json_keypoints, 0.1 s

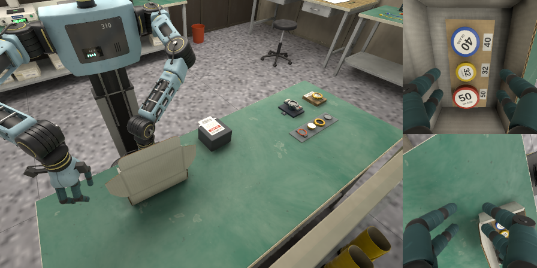R 570 -229 196, 0 0 -100, -93 37 0, 36, tips 18 -26 131, 19 26 131, -19 26 131, -19 -26 131. L 496 0 63, 0 0 -100, -100 0 0, 86, tips 19 51 131, 19 -51 131, -19 -51 131, -19 51 131. Base. Camera 1033 -84 752, -62 35 -70, 50 86 -1
{"right": {"points": [570.2, -228.5, 315.7, 595.8, -238.9, 195.7, 544.1, -218.4, 195.7], "thumb": [18.5, -26.1, 130.9], "index": [18.6, 25.8, 130.8], "middle": [-18.6, 25.9, 130.8], "ring": [-18.6, -25.8, 131.1]}, "left": {"points": [495.6, -0.1, 183.3, 443.3, -0.1, 63.1, 549.0, 0.1, 63.6], "thumb": [18.6, 51.0, 130.8], "index": [18.6, -50.9, 131.3], "middle": [-18.6, -51.1, 131.4], "ring": [-18.6, 50.9, 131.2]}, "base": [0.0, 0.0, 0.000]}

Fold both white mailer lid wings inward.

{"right": {"points": [570.2, -228.6, 315.8, 595.8, -239.0, 195.8, 544.1, -218.5, 195.9], "index": [18.6, 25.9, 130.8], "middle": [-18.6, 26.0, 130.7], "ring": [-18.6, -25.6, 131.0]}, "left": {"points": [495.4, 0.0, 224.6, 442.6, 0.2, 104.6, 548.4, 0.4, 104.7], "thumb": [18.6, 50.8, 130.9], "index": [18.6, -51.4, 131.2], "middle": [-18.6, -51.5, 131.3], "ring": [-18.6, 51.5, 131.1]}}
